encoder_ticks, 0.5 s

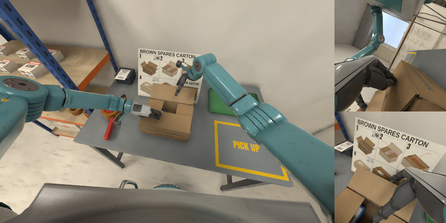R joints 60 5 -44 58 40 -70 52, 615 -23 179, -21 45 -87, 95 -12 -29, 96, tips 15 -12 123, 21 105 124, 4 107 125. L joints 80 33 -126 72 21 50 22, 459 74 124, 20 -62 -75, 30 77 -56, 0, tips 12 -47 122, 22 -46 124, 3 -51 127. Torso joints 378. Base. Head 3 54. Camera 118 5 645, 59 4 -81, 6 -100 0
2736,2109,1544,2704,2504,1252,2637,96,15,-12,123,21,105,124,4,107,125,2959,2425,614,2867,2290,2622,2304,0,12,-47,122,22,-46,124,3,-51,127,378,0,0,2048,2087,2661

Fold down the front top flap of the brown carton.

2659,2181,1518,2964,2473,1161,2766,96,15,-12,123,21,104,124,4,106,125,2956,2425,614,2866,2289,2621,2302,0,16,-49,122,21,-42,123,4,-46,124,377,0,0,2048,2087,2661
